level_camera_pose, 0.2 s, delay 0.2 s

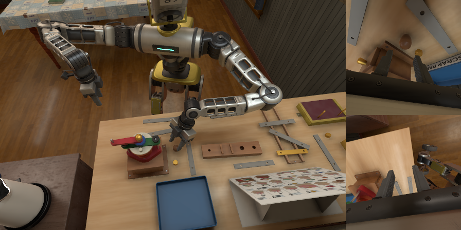R -348 605 519, 0 100 0, -14 0 99, 39. L -21 759 372, -34 91 -25, 60 0 -80, 46. Base. Camera 827, -4 82 57, 100 4 0
R413651380500600500486500599039 L495690343466591475560500420046 B500500500

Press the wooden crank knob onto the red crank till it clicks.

L495700343
